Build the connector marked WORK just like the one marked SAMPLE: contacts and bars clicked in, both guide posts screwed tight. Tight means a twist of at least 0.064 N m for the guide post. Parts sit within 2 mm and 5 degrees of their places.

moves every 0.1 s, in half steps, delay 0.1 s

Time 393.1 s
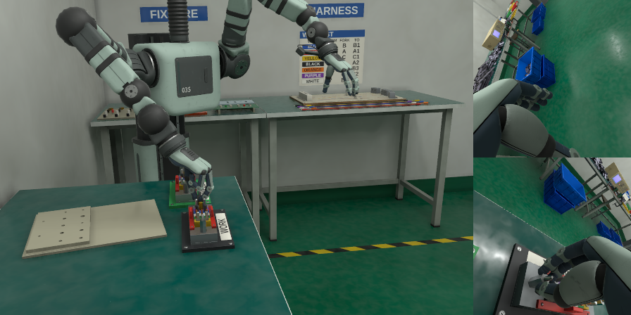C516 R478586484499600499594500467005t511531604i520549605m505548605r491536547e409490517 L581543588499600501434499575081t513510603i518411604m503411605r489410602e511457618

R504484504500448500500i500501500
R502478502500404500500t500499500
R500478500500382500500i500502500m500501500
R500484500500378500500t501497500i500504500m500503500r500499502
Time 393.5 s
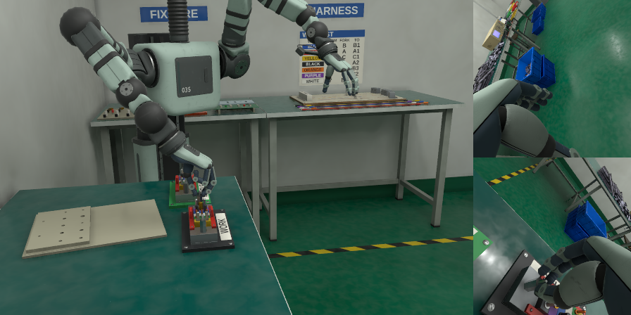C516 R479583484500600499599501512008t510529605i520550605m505549605r491536548e411491516 L581542588500600500434499575081t513510603i518411604m503411605r489410602e511457619

R502492502500380500500i500503500m500504500r500499504
R502496504502380500500t502497500r500499505
R500498506502380502500r500499504
R498498504502380502500r500499503
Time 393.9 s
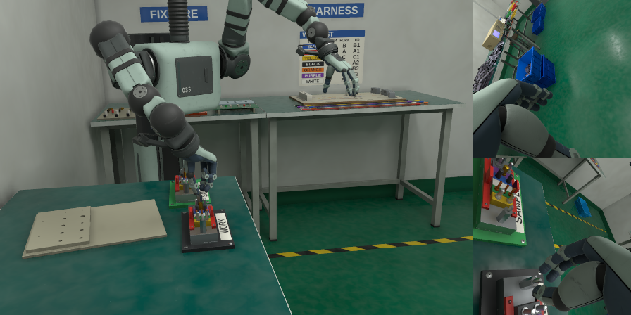C516 R480582484501600499544501590014t512526605i520553605m505552605r491534553e433502514 L581543588500600501434499575081t513510603i518411604m503411605r489410602e510457618

R498502504500380500500r500500502
R500508504500382500500e587560521
R500516504500382502500r500500501e579554526
R500520504500390502500
